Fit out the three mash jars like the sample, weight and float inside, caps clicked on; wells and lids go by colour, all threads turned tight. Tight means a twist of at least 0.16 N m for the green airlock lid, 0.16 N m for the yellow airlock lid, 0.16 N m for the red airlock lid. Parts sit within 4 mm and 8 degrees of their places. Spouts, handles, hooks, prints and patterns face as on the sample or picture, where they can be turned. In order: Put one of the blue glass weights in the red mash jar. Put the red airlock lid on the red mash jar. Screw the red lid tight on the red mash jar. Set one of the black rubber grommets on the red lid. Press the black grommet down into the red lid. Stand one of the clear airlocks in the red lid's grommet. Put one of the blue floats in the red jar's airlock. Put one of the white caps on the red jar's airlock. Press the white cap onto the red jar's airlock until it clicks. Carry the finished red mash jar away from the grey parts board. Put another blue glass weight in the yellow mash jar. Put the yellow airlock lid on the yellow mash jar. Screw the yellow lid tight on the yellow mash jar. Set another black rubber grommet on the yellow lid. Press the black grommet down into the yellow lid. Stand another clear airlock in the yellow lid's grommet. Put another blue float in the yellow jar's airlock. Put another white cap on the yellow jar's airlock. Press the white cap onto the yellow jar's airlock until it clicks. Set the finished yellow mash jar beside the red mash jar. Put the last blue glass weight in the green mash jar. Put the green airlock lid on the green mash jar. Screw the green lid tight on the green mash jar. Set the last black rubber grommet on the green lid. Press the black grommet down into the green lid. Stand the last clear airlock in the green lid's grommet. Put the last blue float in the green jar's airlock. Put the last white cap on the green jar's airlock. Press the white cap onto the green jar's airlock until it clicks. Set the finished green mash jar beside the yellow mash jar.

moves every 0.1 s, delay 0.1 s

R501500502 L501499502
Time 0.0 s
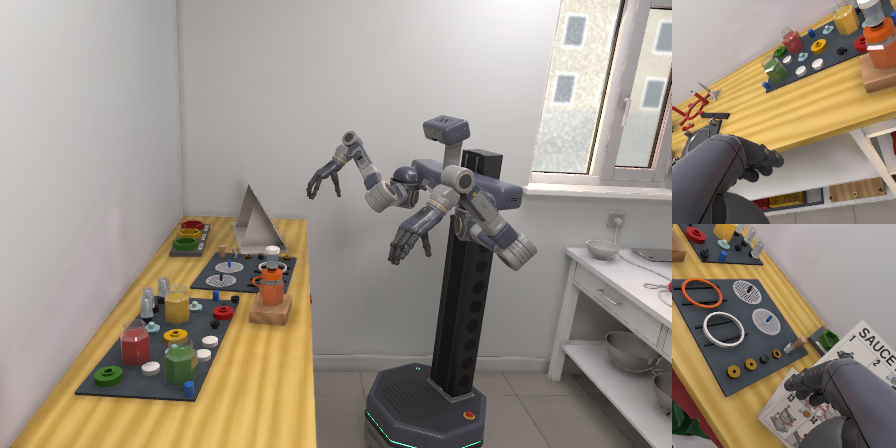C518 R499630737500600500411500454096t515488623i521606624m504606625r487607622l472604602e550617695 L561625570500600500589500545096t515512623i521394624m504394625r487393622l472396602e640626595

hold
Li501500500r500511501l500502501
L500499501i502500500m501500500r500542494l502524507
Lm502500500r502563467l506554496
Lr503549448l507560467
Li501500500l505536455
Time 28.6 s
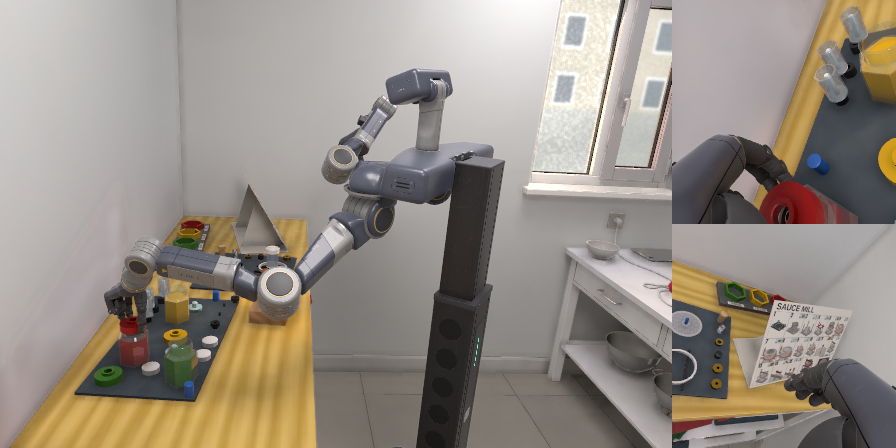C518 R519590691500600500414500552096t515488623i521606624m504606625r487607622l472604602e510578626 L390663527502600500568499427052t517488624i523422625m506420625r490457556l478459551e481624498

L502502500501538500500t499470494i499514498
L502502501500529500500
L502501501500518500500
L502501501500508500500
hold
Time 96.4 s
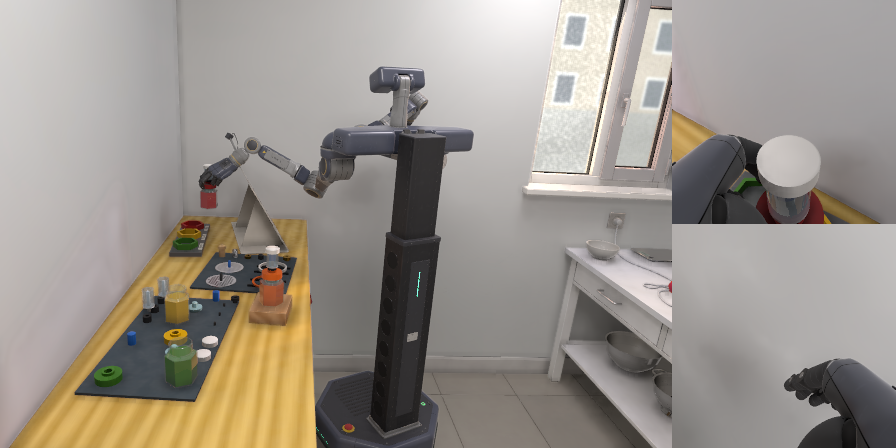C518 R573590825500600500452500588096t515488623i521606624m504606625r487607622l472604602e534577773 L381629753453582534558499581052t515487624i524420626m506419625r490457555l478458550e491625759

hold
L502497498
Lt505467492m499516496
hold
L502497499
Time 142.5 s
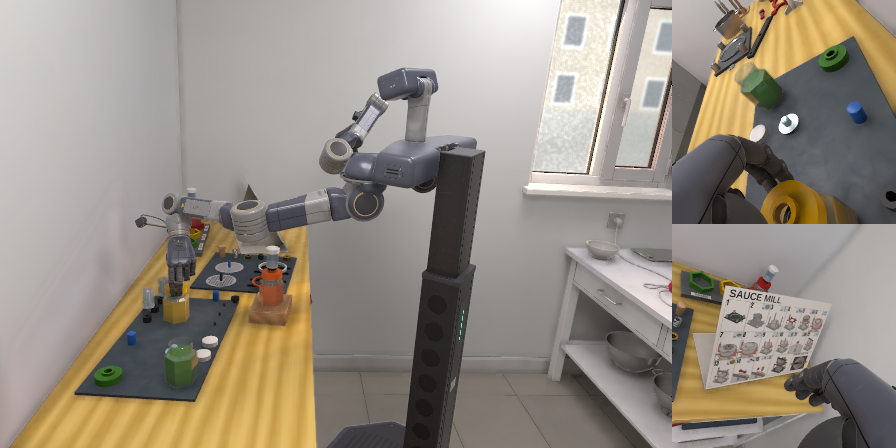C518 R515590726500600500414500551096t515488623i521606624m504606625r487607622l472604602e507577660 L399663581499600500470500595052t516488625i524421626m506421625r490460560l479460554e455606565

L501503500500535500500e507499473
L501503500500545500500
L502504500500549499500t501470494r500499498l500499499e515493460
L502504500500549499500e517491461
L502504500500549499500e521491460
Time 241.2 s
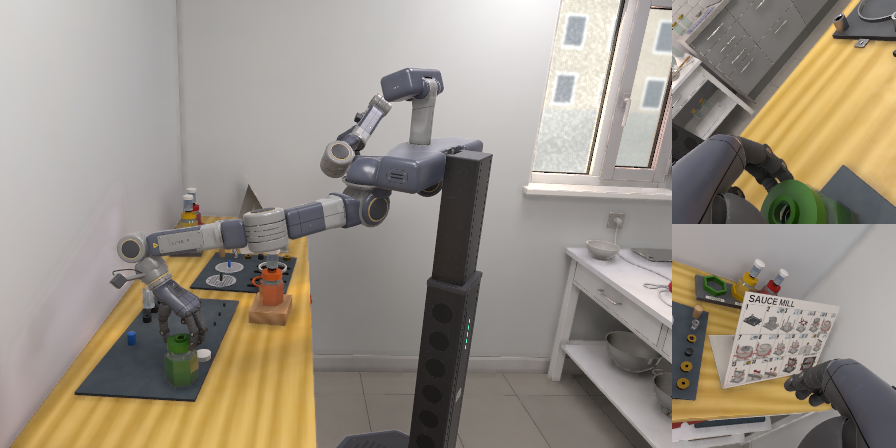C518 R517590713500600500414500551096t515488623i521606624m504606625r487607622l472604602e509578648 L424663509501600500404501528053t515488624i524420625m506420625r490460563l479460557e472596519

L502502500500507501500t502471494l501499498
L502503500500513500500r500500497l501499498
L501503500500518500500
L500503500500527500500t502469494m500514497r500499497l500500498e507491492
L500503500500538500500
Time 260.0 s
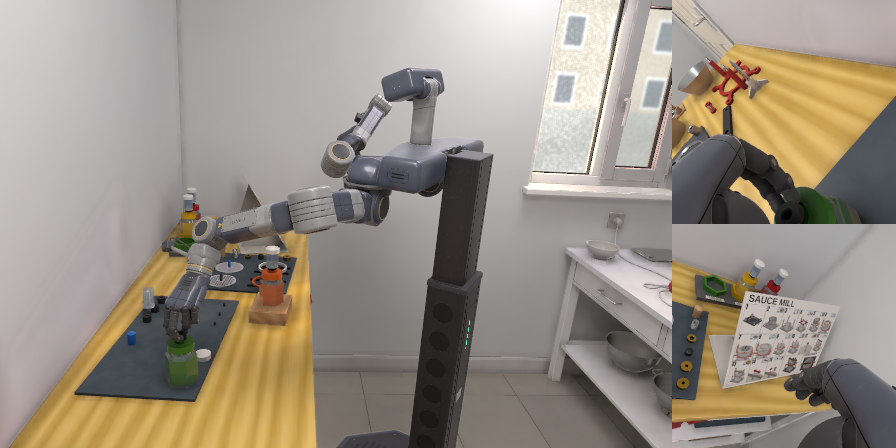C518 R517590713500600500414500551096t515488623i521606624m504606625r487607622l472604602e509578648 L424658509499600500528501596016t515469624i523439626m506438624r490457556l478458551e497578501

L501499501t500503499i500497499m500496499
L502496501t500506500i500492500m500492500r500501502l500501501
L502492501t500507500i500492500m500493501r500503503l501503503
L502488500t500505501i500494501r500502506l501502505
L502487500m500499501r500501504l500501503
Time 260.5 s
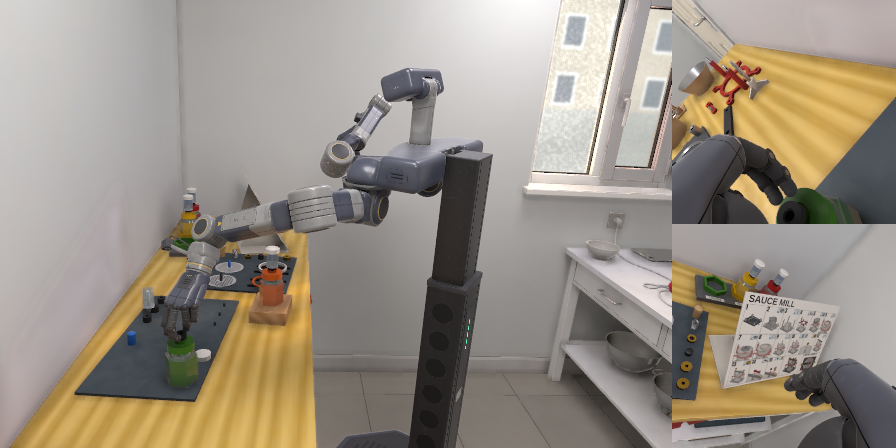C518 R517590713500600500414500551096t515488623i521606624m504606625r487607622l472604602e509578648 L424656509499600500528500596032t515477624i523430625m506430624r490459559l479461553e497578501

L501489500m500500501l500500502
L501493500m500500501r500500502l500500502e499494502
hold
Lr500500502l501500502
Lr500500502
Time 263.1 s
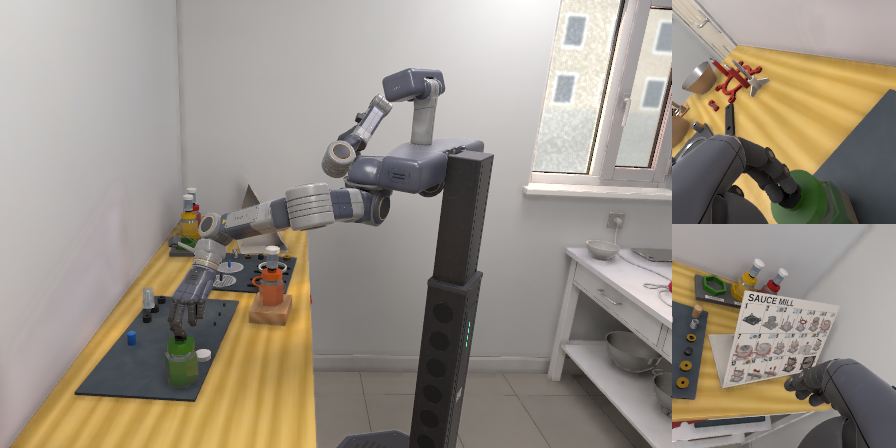C518 R517590713500600500414500551096t515488623i521606624m504606625r487607622l472604602e509578648 L426657515499600498527502596040t515481624i524426626m507426625r490460566l478461559e495577502

L491487515501503500500i500499500m500498500
L484490529501506500500i499503499m500504499e479496513
L478493540500508500500i499504499m500505499e471499518
L473498545500509500500m500504499e467504522
L472503546500509500500i500501500e466509525
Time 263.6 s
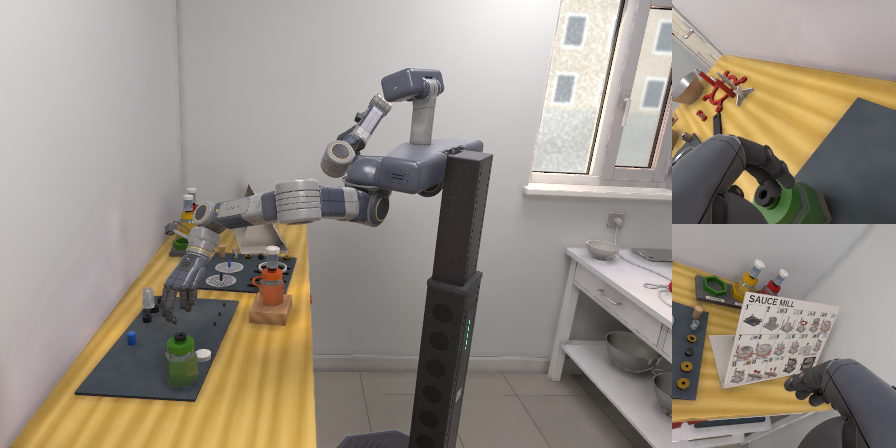C518 R517590713500600500414500551096t515488623i521606624m504606625r487607622l472604602e509577648 L418652526500600500535500594045t515482624i524423625m507422626r490460566l478461559e488575507

L472506546500509500500e466512528
L472505546500509501500e468511530
L473505546500509501500e470509533
L473506546500509500500e472511535
L473507546500509500500e474512537
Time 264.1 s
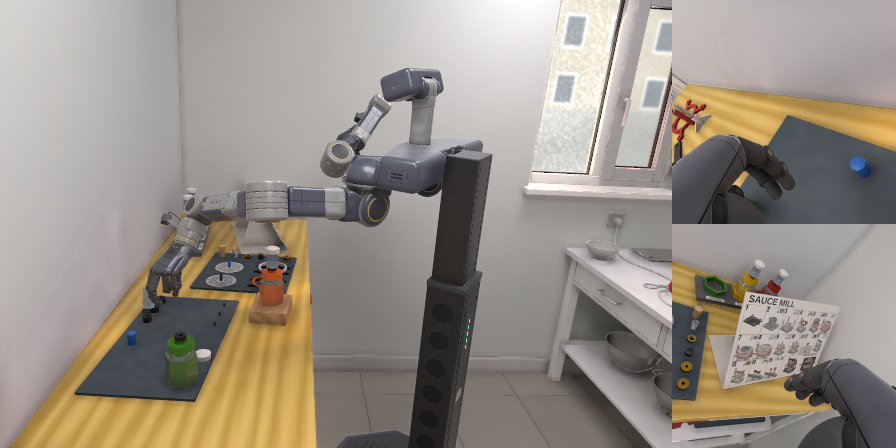C518 R517590713500600500414500551096t515488623i521606624m504606625r487607622l472604602e509578648 L402655551500600500550500586043t515482624i524424625m507424625r490460566l478461559e470580522

L472507546500509501500
L472509546500509501500
L473509545501509501500
L475509543501509500500e485512543
L477509539500508500500
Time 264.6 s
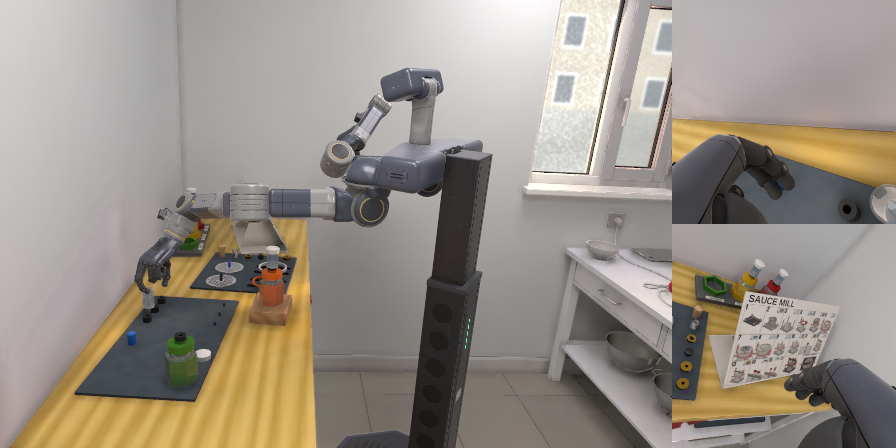C518 R517590713500600500414500551096t515488623i521606624m504606625r487607622l472604602e509577648 L386660576500600500564499577043t515482624i524424625m507424625r490460566l478461559e458588543

L482506531500506501500
L489504521500504501500
L495501509
L500500502
hold
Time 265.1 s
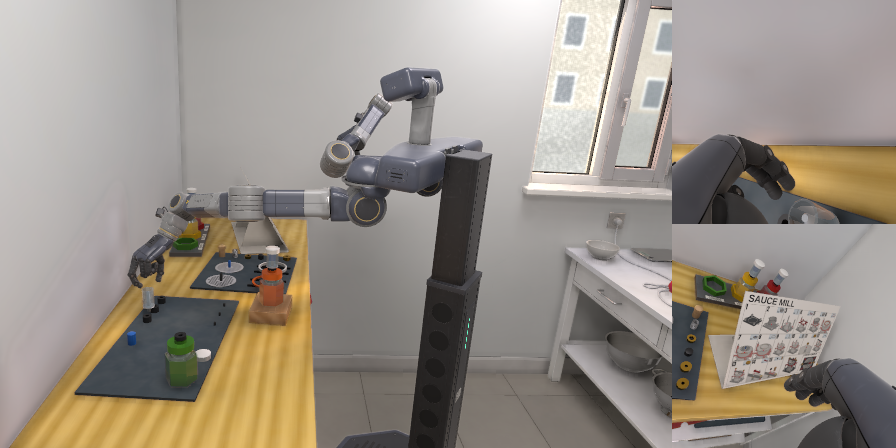C518 R517590713500600500414500551096t515488623i521606624m504606625r487607622l472604602e509577648 L376664590501600500571499570043t515482624i524424625m507424625r490460566l478461559e454593558

hold
L501506499
L500513499
L500516500
L501517500
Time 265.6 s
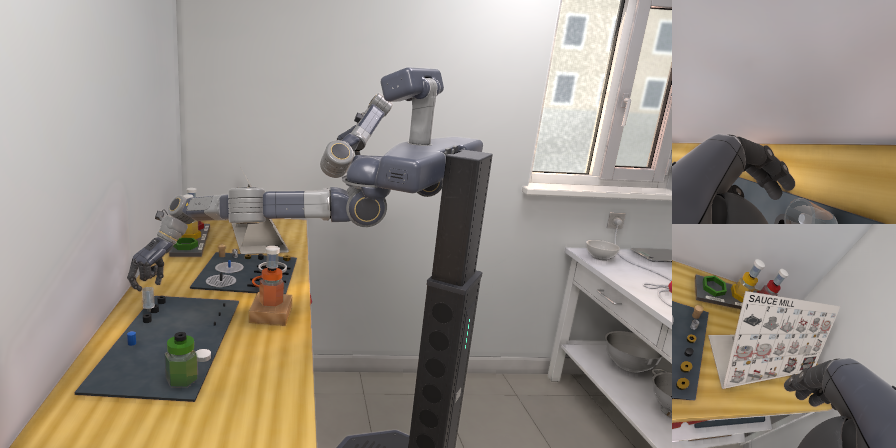C518 R517590713500600500414500551096t515488623i521606624m504606625r487607622l472604602e509577648 L376667589500600500571499570043t515482624i524424625m507424625r490460566l478461559e454595558

L501516499
L502514500
L502507500
hold
hold
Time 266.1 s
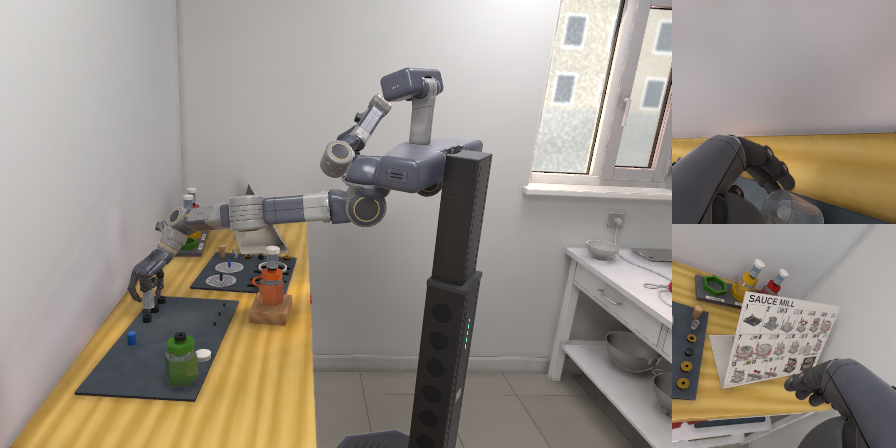C518 R517590713500600500414500551096t515488623i521606624m504606625r487607622l472604602e509577648 L376675589501600500571499570043t515482624i524424625m507424625r490460566l478461559e454599560

hold
Lt500495500i500505500m500505500
hold
Lt500495500i500505500m500505500
Lt500496500i500505500m500505500
Lt500496500i500505500m500505500
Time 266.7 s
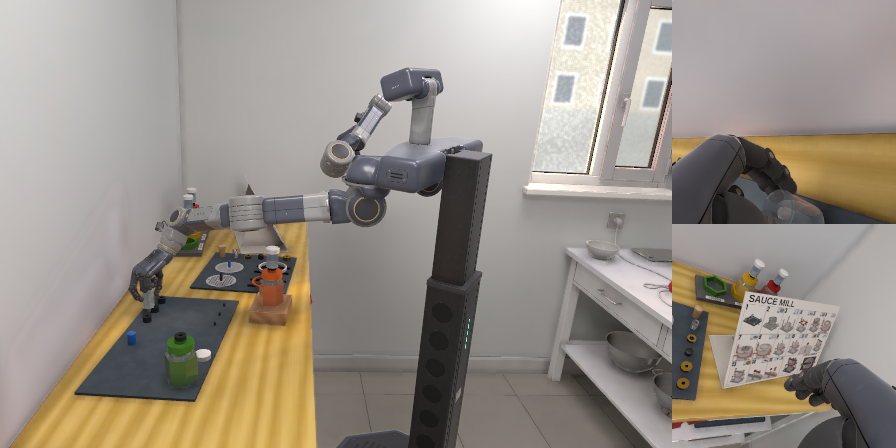C518 R517590713500600500414500551096t515488623i521606624m504606625r487607622l472604602e509577648 L376675589500600500571499570033t515477624i524430625m507430625r490460566l478461559e454599560

Lt500496500i500505500m500505500
Lt501494499i500502499m500503499
Lt502482495i499507498m499507497r500500498l501499498
Lt503471490i498512496m499512494r500500497
Lt503469489i498515496m499514494r500500497l501500497
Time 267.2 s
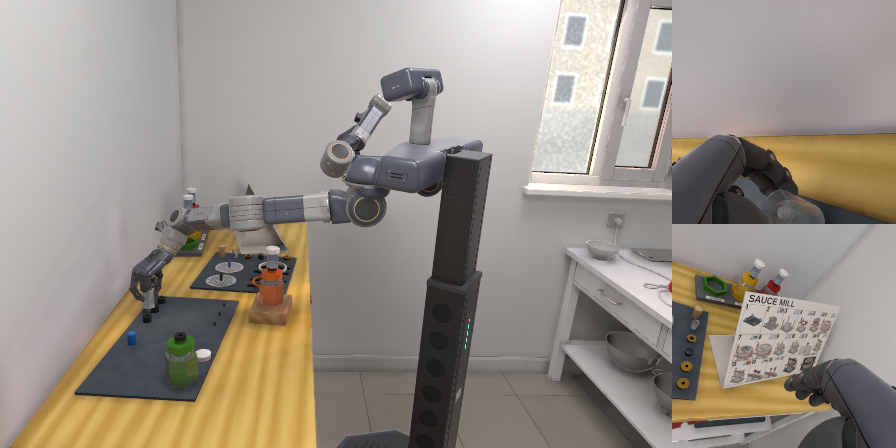C518 R517590713500600500414500551096t515488623i521606624m504606625r487607622l472604602e509577648 L376675589500600500571499570027t515474624i524433625m506433625r490460565l479460558e454599560

L503495498i498516495m500515494r500500497l500500498
L505487494500499500500r500500497l500500498e499490495
L510479484500497500500r500500497l500500498
L518475472500494500500r500500497l500499498
L523475463500493500500
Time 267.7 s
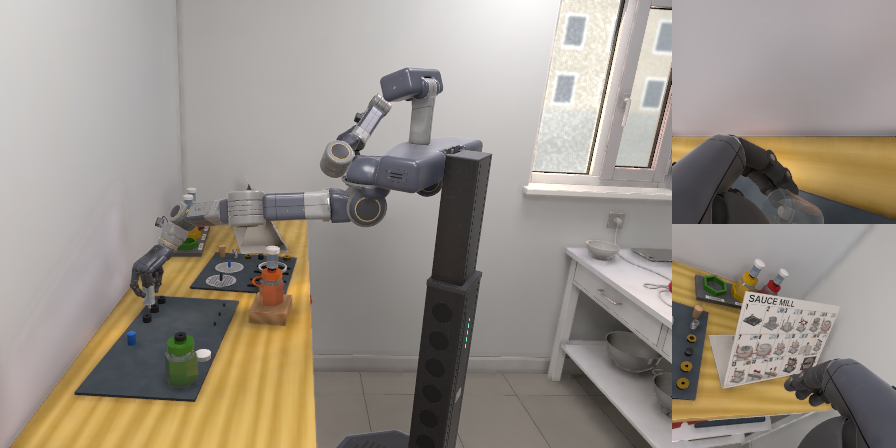C518 R517590713500600500414500551096t515488623i521606624m504606625r487607622l472604602e509577648 L378670586500600500570500572026t515474624i524433625m507433625r490460561l479460555e455595556

L525477459500492500500r500499497l500499498e511480462
L526479457500492500500
L526480456500492500500
L527481456500492500500t502470489r499499499l500499498
L527482456500492499500e522483467
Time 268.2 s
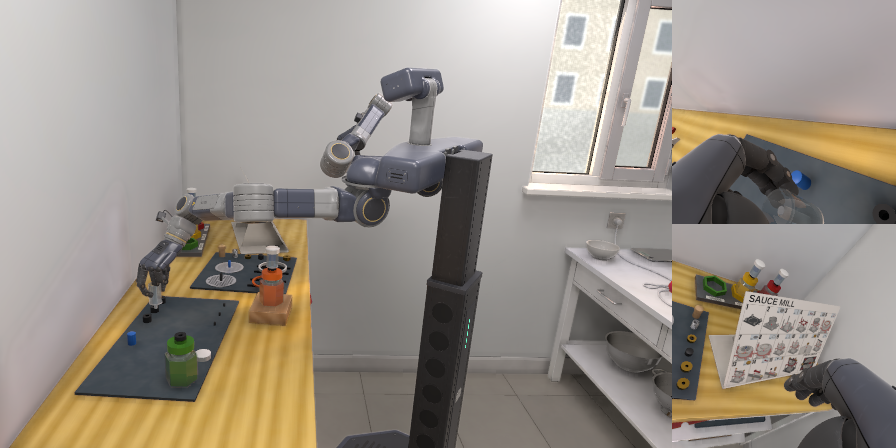C518 R517590713500600500414500551096t515488623i521606624m504606625r487607622l472604602e509577648 L392657562499600500558500582026t515474624i524433625m507433625r490459557l478459552e462585533

L527482456500492499500e523484470
L527482455500491500500r500498499e525486471
L527482456500492500500e527486473
L526482456500492500500e529485475
L526483456499492499500e530487477
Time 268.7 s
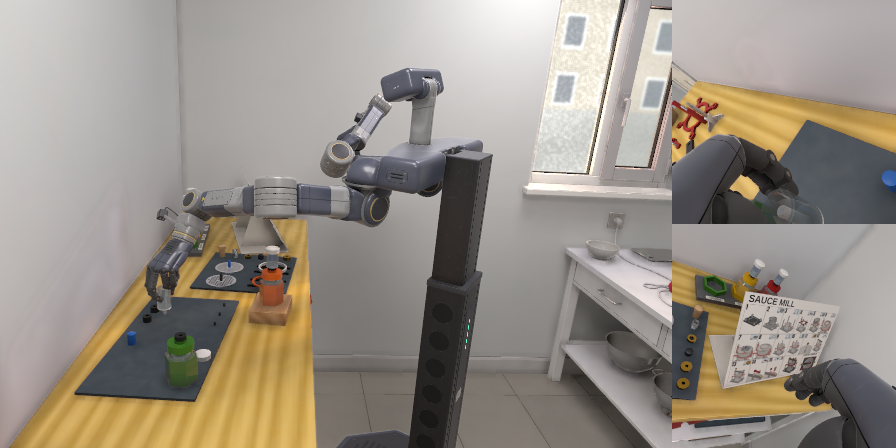C518 R517590713500600500414500551096t515488623i521606624m504606625r487607622l472604602e509577648 L406648538499600501544500590026t515474624i524433625m507433625r490457556l478458551e477576516

L527484455499492499500e532493477
L527488456500492500500
L526492458500492500500
L522496464500494500500
L516500474500496500500
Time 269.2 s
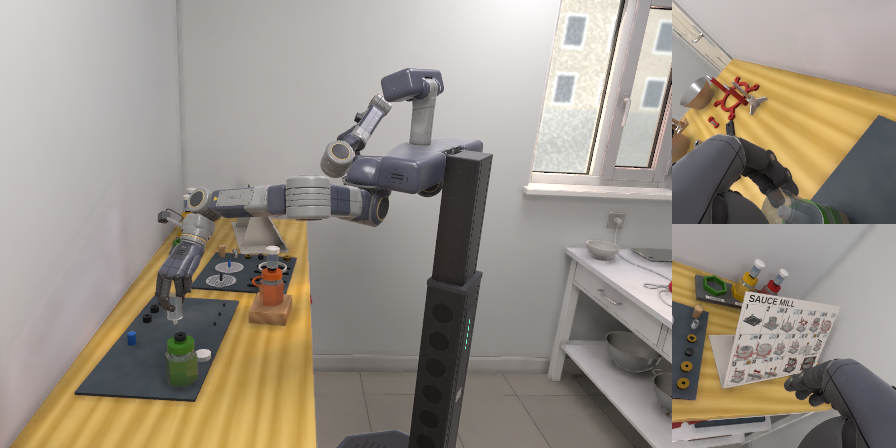C518 R517590713500600500414500551096t515488623i521606624m504606625r487607622l472604602e509578648 L420642514500600500530500595026t515474624i524433625m507433625r490457556l478458551e495572504

L510501485500497500500
hold
hold
hold
hold
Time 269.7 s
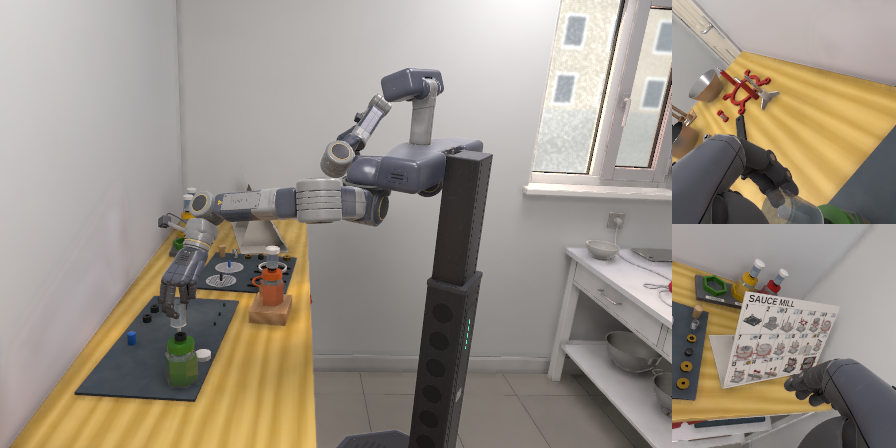C518 R517590713500600500414500551096t515488623i521606624m504606625r487607622l472604602e509578648 L423642508500600500527500596026t515474624i524433625m507433625r490457556l478458551e501573501

L503504501
L504510502e498502500
L503513501
L502512501
L501512501
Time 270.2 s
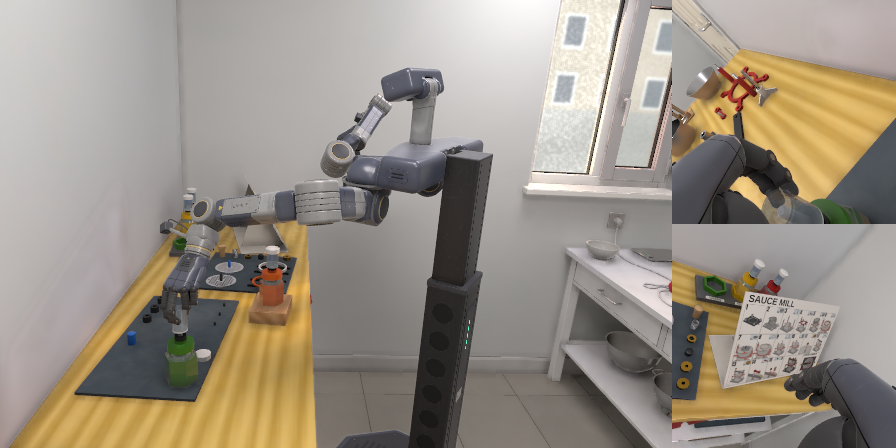C518 R517590713500600500414500551096t515488623i521606624m504606625r487607622l472604602e509577648 L424647509500600500527500596026t515474624i524433625m507433625r490457556l478458551e500574501

L501512501
L502512500
L503514500
hold
hold
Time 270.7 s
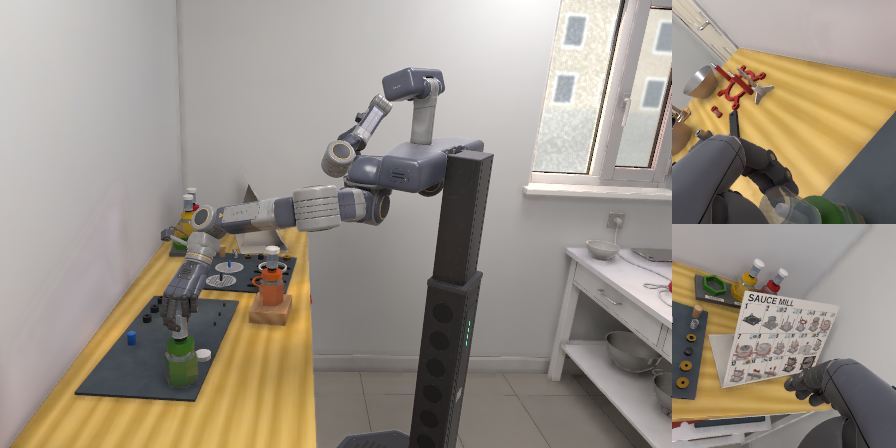C518 R517590713500600500414500551096t515488623i521606624m504606625r487607622l472604602e509577648 L424651509499600499527501596026t514474624i524433625m507434624r490457556l478458551e499577500

Lt504470488m499514495
hold
Lt503476493i498512497m500511497
L502505500t501492499i499504499m500504499
L502503500t500501500i500499500m500499500
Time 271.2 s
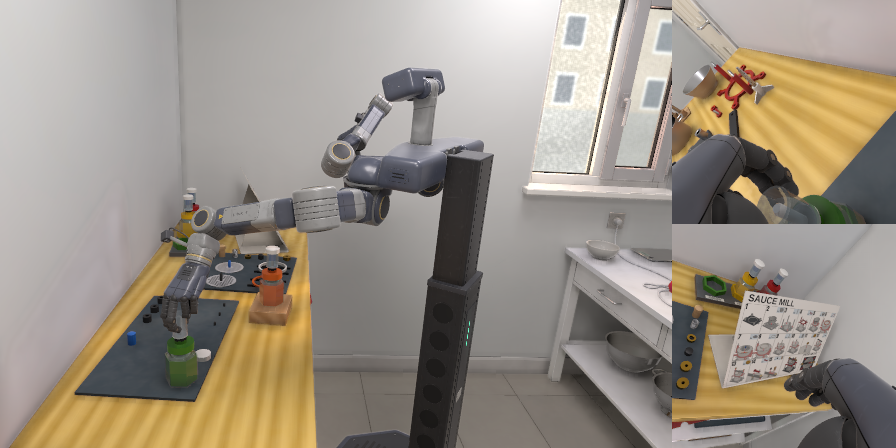C518 R517590713500600500414500551096t515488623i521606624m504606625r487607622l472604602e509578648 L424651509499600499527501596026t514474624i524434625m506433625r490457556l478458551e499578500

L502501500t500502500i500498500m500498500
L502497501t500502500i500497500m500497500
L502489501t500503500i500496500m500496500e501493501
L503483501t501506500i500493500m500493500r500502504l500502504e501490502
L503479500i500495500r500501503l500501503e502489502
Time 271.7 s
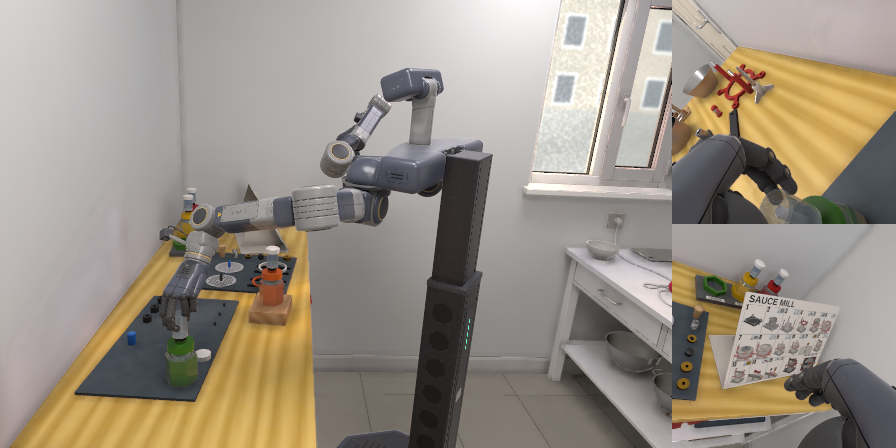C518 R517590713500600500414500551096t515488623i521606624m504606625r487607622l472604602e509578648 L424649509500600500527500596035t514478624i524429625m506429625r490457556l478458551e499576501

L502478500t501503500r500502506l501502506
L501480500r500501504l501500503e503495500
L501484500r500500504l500500503e502500499
L501490500r500500502l500500502e500500500
Lr500500502
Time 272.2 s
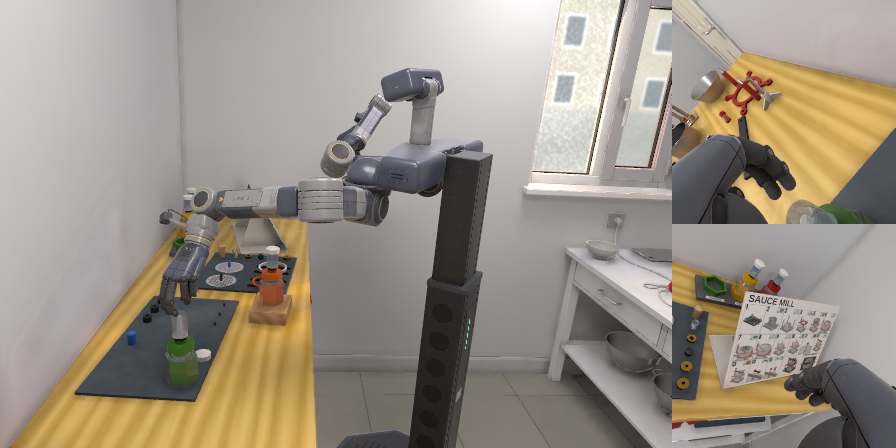C518 R517590713500600500414500551096t515488623i521606624m504606625r487607622l472604602e509578648 L424640509500600500527500596043t515483624i524425625m506424625r490459563l478460557e501573501

Li499499500
Lr500500502l501500501
L500499501t500496500i500504500m500503500r500501502l501501501
L494496507500501501500t500495500m500504500
L486495515500502500500i500504500
L475500524500503500500t500496500i500503500m500504500e470516511
L467509530500503500500t501494499m500502500r500500499
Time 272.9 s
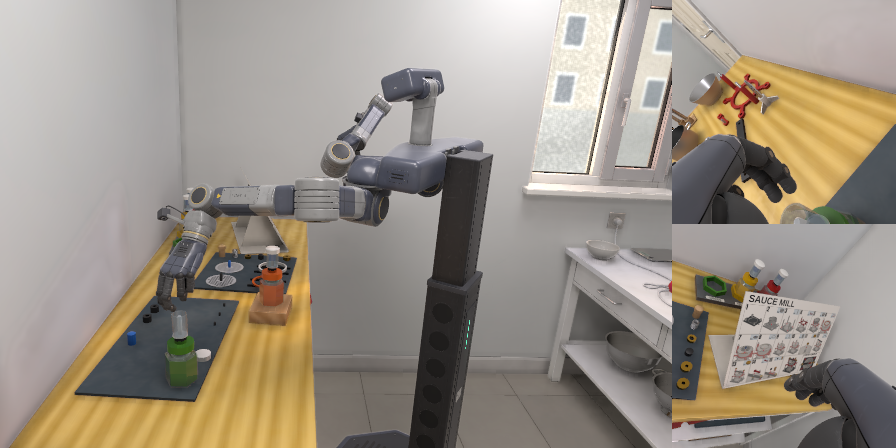C518 R517590713500600500414500551096t515488623i521606624m504606625r487607622l472604602e509578648 L421638512500600500529500596036t515478624i524428625m506428625r490460566l479461559e498573502

L465521532500504500500t500498500r500500499
L466528531499504500500t500493499i499503500m500503500
L468533529499504501500t501482495i499509498m500509497r500500497l500499498e467521525
L469534528500504501500t500497500i500502500m500501500r500500501l500499500e468522528
L470535528500504501500t500508502i501497501m500497502r500500501l500500501e470524530
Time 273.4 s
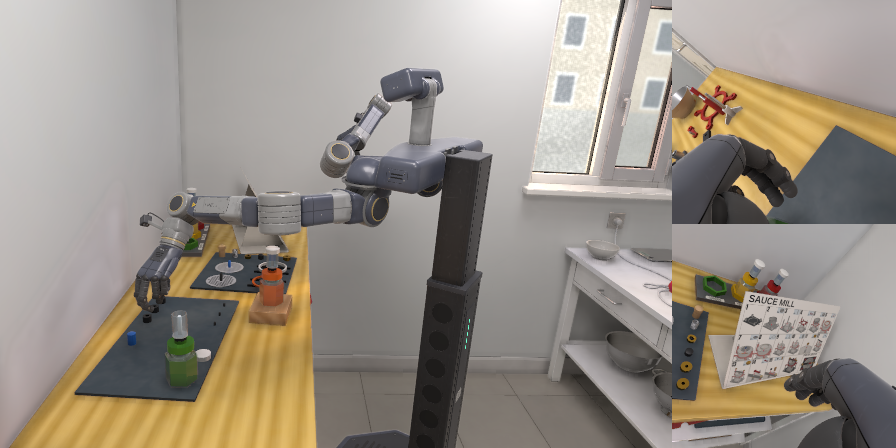C518 R517590713500600500414500551096t515488623i521606624m504606625r487607622l472604602e509578648 L402650528500600500535500594019t515467623i523434625m506434624r490460565l479461559e478584513

L470536528500504501500t499512503m500495502e473523533
L471535527500504501500
L474531525500504500500i500499500
L480524519
L487515512500502501500
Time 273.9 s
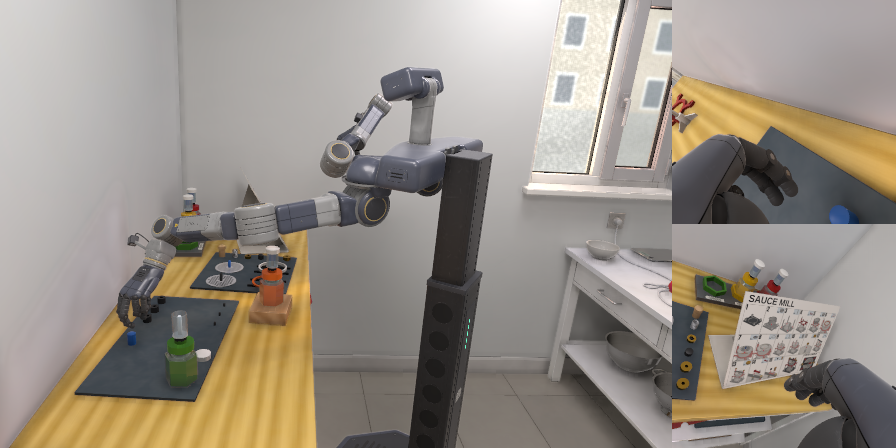C518 R517590713500600500414500551096t515488623i521606624m504606625r487607622l472604602e509577648 L385670542501600500542500591030t515475624i524431625m506430625r490460566l479461559e464597530

L495507506
hold
hold
hold
L500505500
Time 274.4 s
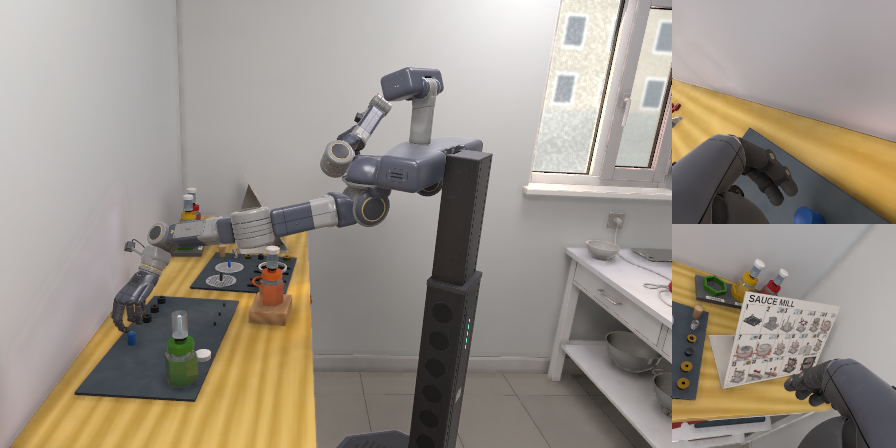C518 R517590713500600500414500551096t515488623i521606624m504606625r487607622l472604602e509577648 L381674545500600500544500590030t515475624i524431625m506430625r490460566l479461559e461601536

L499511499
L500513499
L501510500
L502506500
hold
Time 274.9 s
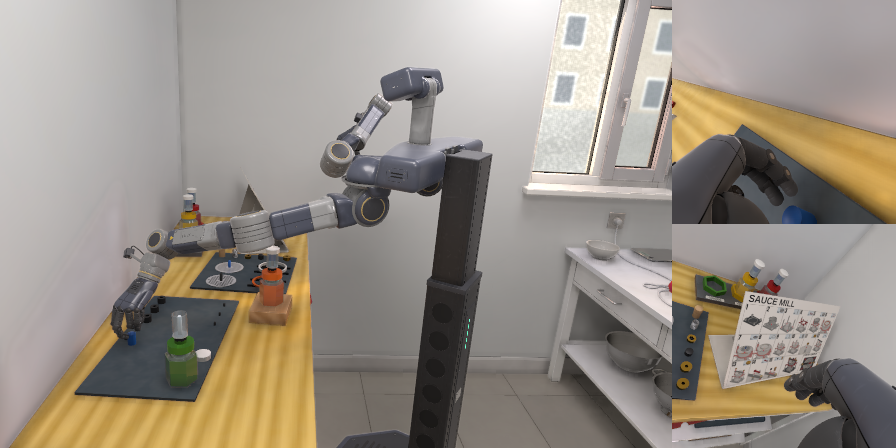C518 R517590713500600500414500551096t515488623i521606624m504606625r487607622l472604602e509577648 L380680545500600500544500590030t515475624i524431625m506430625r490460566l479461559e461604537

hold
hold
Lt500494500i500505500m500505500
hold
Lt500494500i500505500m500505500
Lt500495500i500505500m500505500
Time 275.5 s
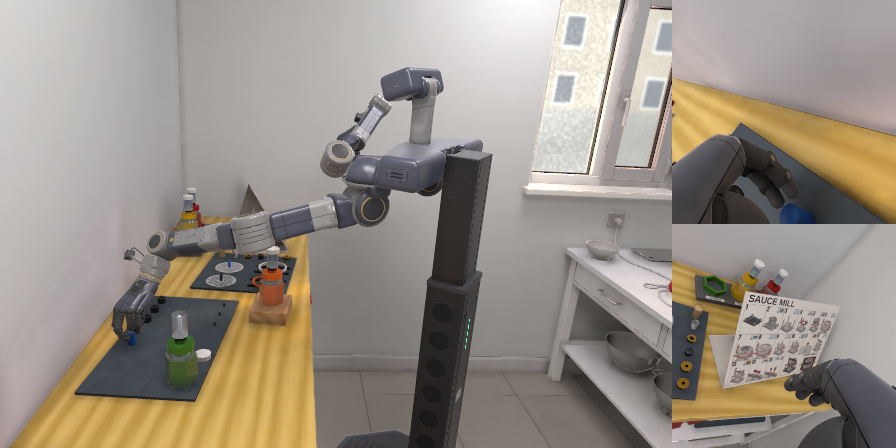C518 R517590713500600500414500551096t515488623i521606624m504606625r487607622l472604602e509577648 L380680545500600500544500590022t515471625i524435625m506434625r490460566l479461559e461604538

Lt500495500i500505500m500505500
Lt500500499i500506500m501500500
Lt500496498i499502499m500501499
Lt501490497i499503498m500504498r500500498l500500498
Lt501488497r500500497l501500497
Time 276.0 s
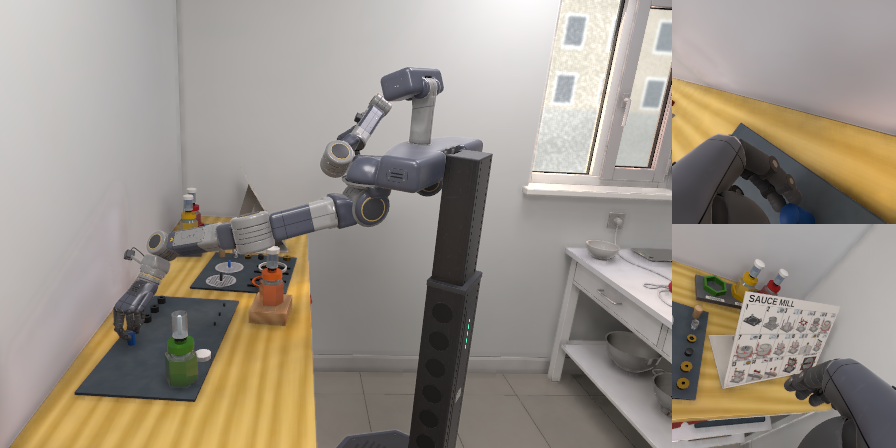C518 R517590713500600500414500551096t515488623i521606624m504606625r487607622l472604602e509577648 L380680545500600500544500590016t515469624i524440626m507437625r490460566l479461559e461604537

Lt501490498r500500497
L503494499i499504499m500505498r500500497l501499497
L506486497t501492498r500500497e501491493
L512476491500498500500r500500497l500500498e504484485
L520468484500497500500r500500497l500500498e510480475
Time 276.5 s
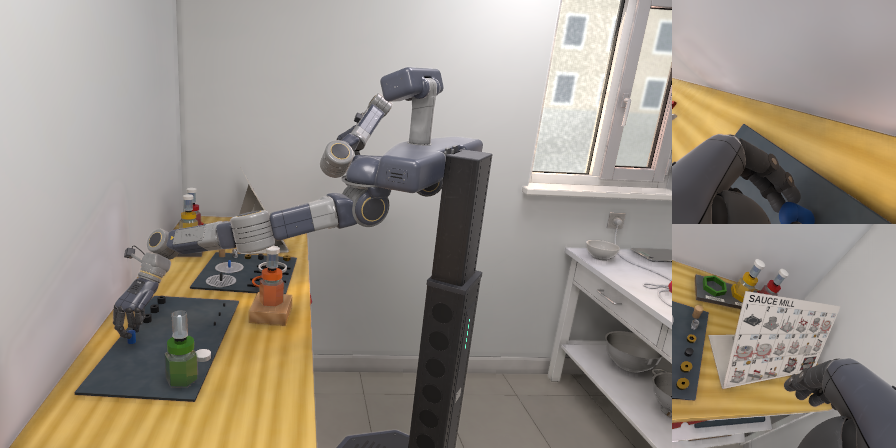C518 R517590713500600500414500551096t515488623i521606624m504606625r487607622l472604602e509577648 L381678544500600500544500590014t515467624i524439625m507437625r490460561l479460555e462602536

L526463478500497500500e517476468
L529462476500497500500t500490497i499506498m499506498r500499498l500499498
L529461476500496500500t500488496r500499498
L529461476500496500500
L529461476500497500500r499499499l500499499e524476476
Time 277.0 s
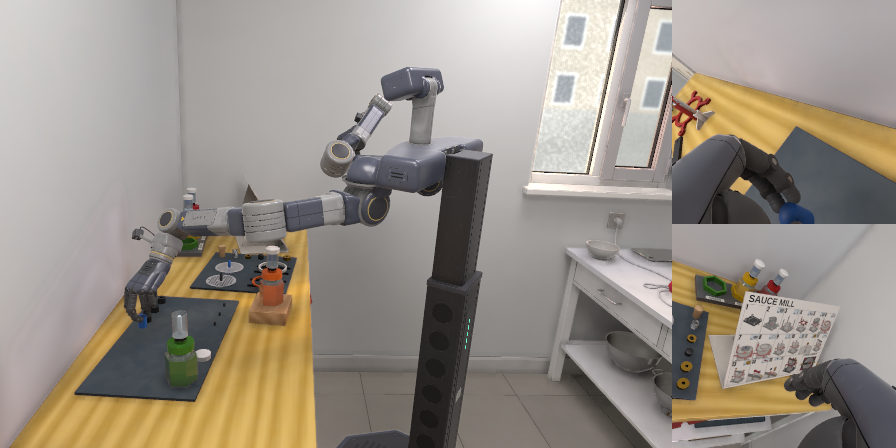C518 R517590713500600500414500551096t515488623i521606624m504606625r487607622l472604602e509577648 L394659533499600500538500592014t515467624i524439625m506438625r490459558l479460552e472590519

L530462476500497499500m500507497e525475479
L531463475500496499500r500499499e528477480
L533464474500496500500e530480481
L533470473500496500500e534482481
L534478472500497499500r500499499e533485484
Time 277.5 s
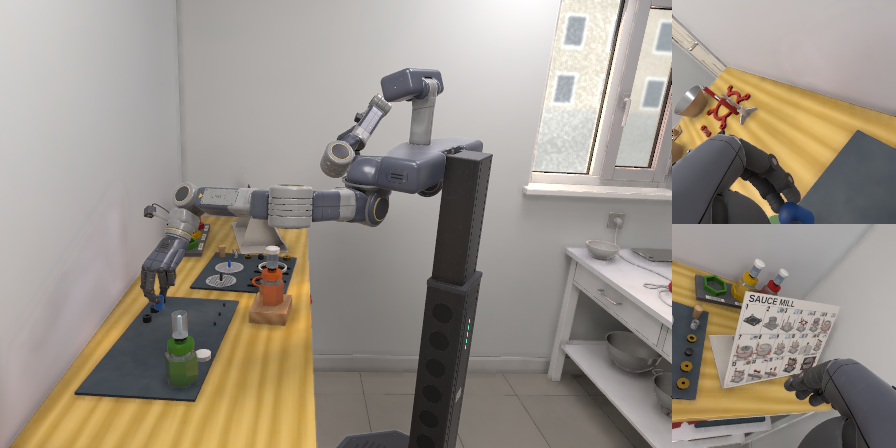C518 R517590713500600500414500551096t515488623i521606624m504606625r487607622l472604602e509578648 L410639520499600500532501595013t515467624i524439625m506438625r490458556l478459551e488577507

L530488476500497499500
L522498482
L513503490500499500500
L506503496
hold
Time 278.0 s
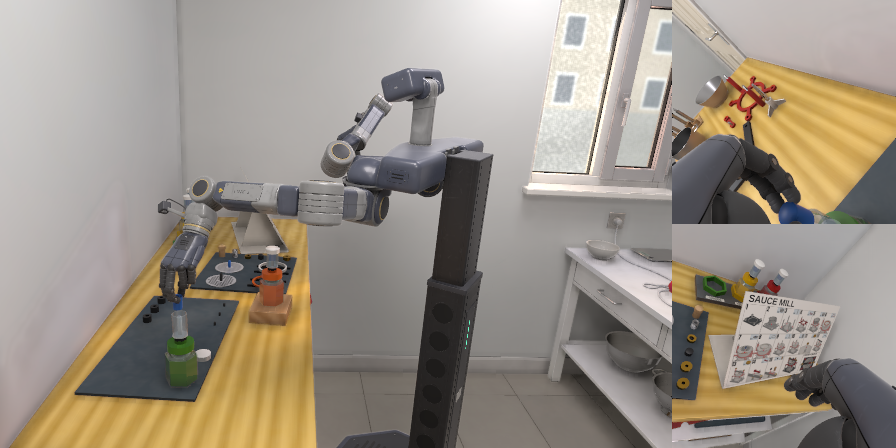C518 R517590713500600500414500551096t515488623i521606624m504606625r487607622l472604602e509578648 L424634509500600500528500596013t515467624i524439625m506438625r490457556l478459551e502574500

L501499501
hold
hold
L502504501
L502509502
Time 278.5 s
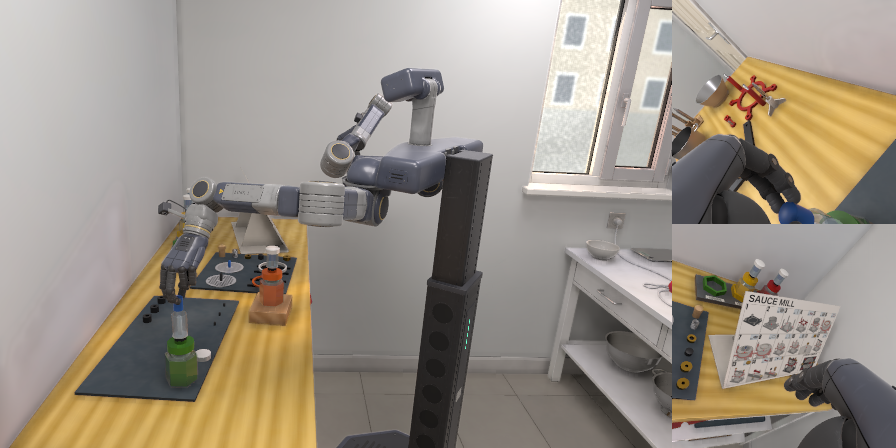C518 R517590713500600500414500551096t515488623i521606624m504606625r487607622l472604602e509578648 L424634508500600500528500596013t515467624i524439625m506438625r490457556l478459551e502574500

L502511503
L501511502
L501510500
L502509500e497502501
L502505500
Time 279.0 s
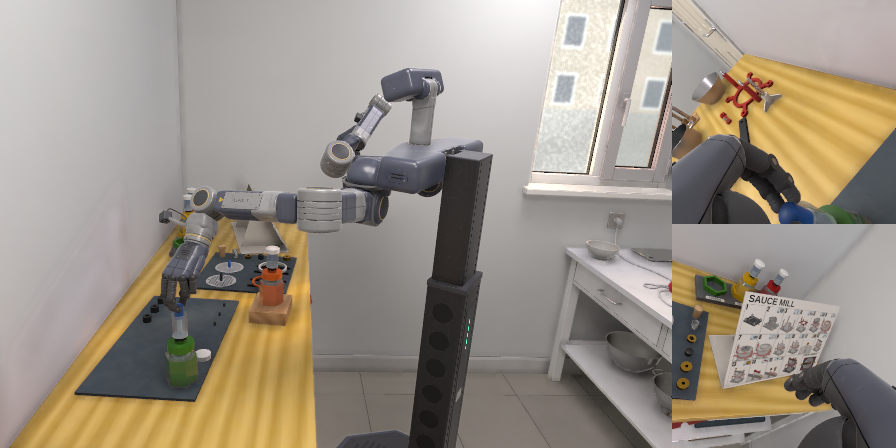C518 R517590713500600500414500551096t515488623i521606624m504606625r487607622l472604602e509578648 L424640509500600500528500596013t515467624i524439625m506438625r490457556l478459551e501577500

hold
hold
Lt500491498i499504499m500505498
Lt500497499i500501499m500502499
Lt500501500i500499500m500499500
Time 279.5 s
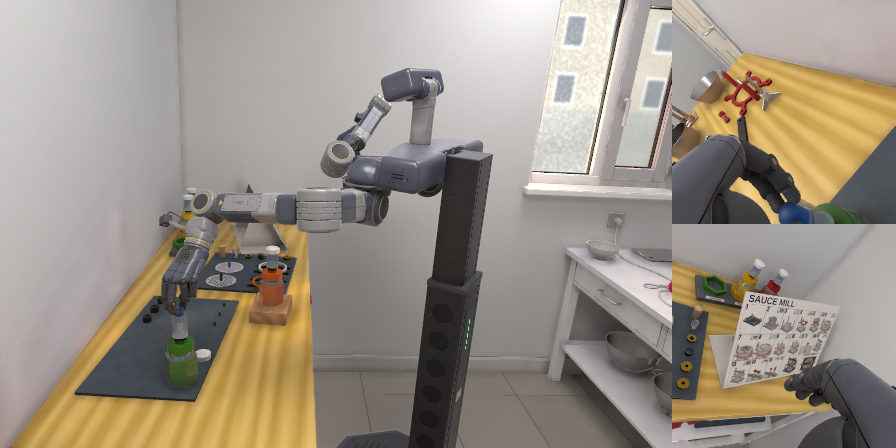C518 R517590713500600500414500551096t515488623i521606624m504606625r487607622l472604602e509578648 L424642509500600500528500596014t515467624i524439625m506438625r490457556l478459551e501577500

Lt500502500i500498500m500498500
Lt500503500i500497500m500497500
Li500497500m500497500
Lt500502500m500498500r500501502l500501501
Lt500502500i500498500r500503503l500501504
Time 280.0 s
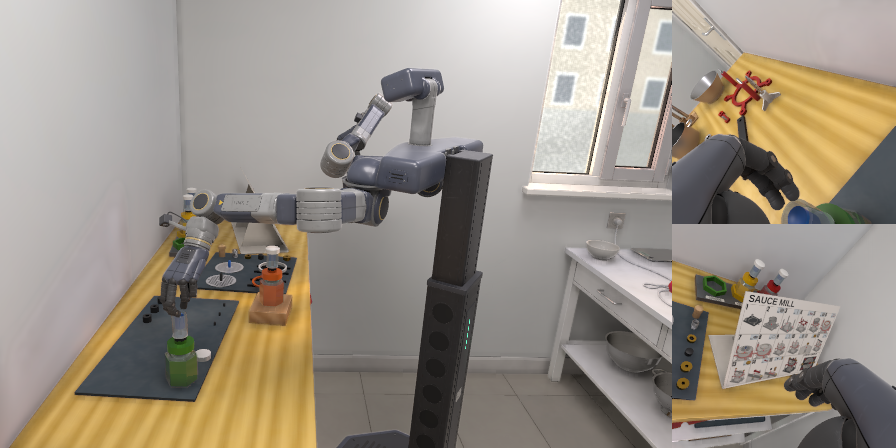C518 R517590713500600500414500551096t515488623i521606624m504606625r487607622l472604602e509578648 L424642509500600500528500596021t515471624i524435625m506434625r490457556l478459551e501577500

Lr500502505l500501503
Ll501501506
L502498500r500500503
L502492500r500499504l501501504
L502488501r500500504
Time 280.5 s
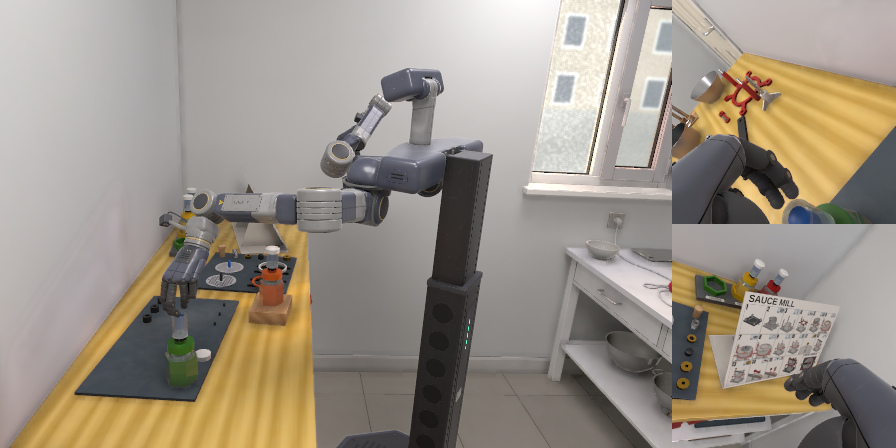C518 R517590713500600500414500551096t515488623i521606624m504606625r487607622l472604602e509578648 L424641509500600500528500596024t515472624i524434625m506434625r490460562l479461558e501577500

L502490501r500500502
Lr500500502
L501499500
hold
hold
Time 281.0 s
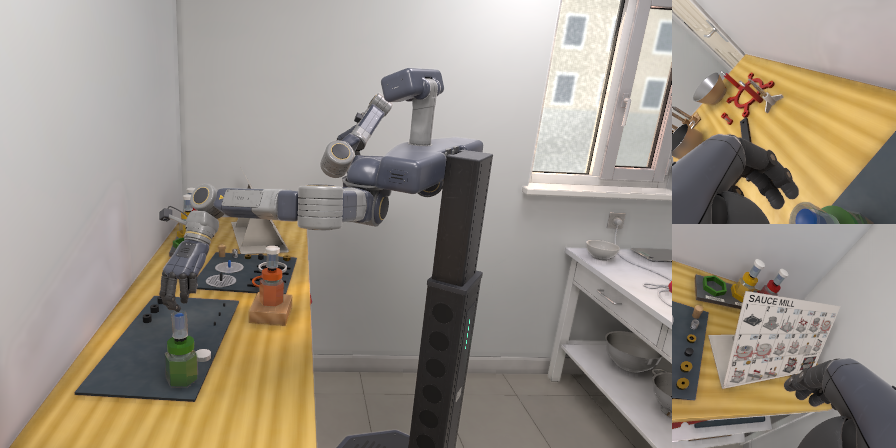C518 R517590713500600500414500551096t515488623i521606624m504606625r487607622l472604602e509578648 L424638509500600500528500596024t515472624i524434625m506434625r490460566l479461559e501576500

hold
L505498510t500509500i500491500m501491500
L508498522t500514500i500487500m501487500
L510502535e487499506
L512511542t500506500m500495500e482502508
L512527537e481512507
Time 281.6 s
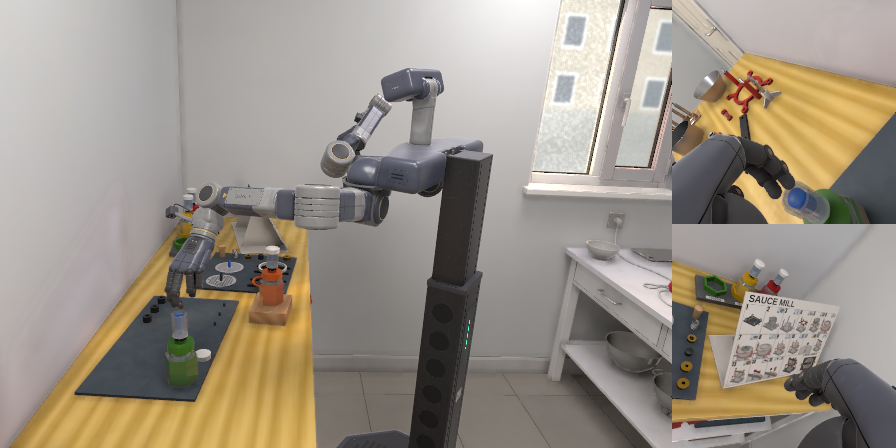C518 R517590713500600500414500551096t515488623i521606624m504606625r487607622l472604602e509578648 L426639518500600500528501596047t515484624i524422625m507422625r490460566l479461559e499576501

L509542527e481522506
L506550517e483528505
L504553511501500500500e486531505
L504552508e488531505
L504547507e491530506
